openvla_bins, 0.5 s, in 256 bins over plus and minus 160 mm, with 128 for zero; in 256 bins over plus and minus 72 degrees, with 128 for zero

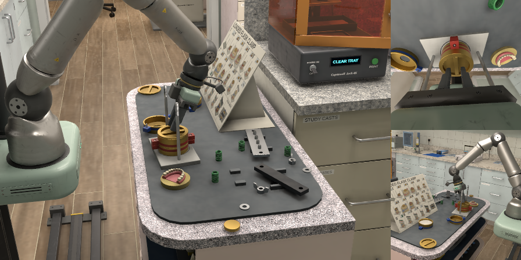R -63 -16 1502, -37 88 31, 27 42 -87, 23. Base. Camera 741, -3 -90 -44

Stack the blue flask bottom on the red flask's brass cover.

157 92 157 128 128 128 54 128 128 128
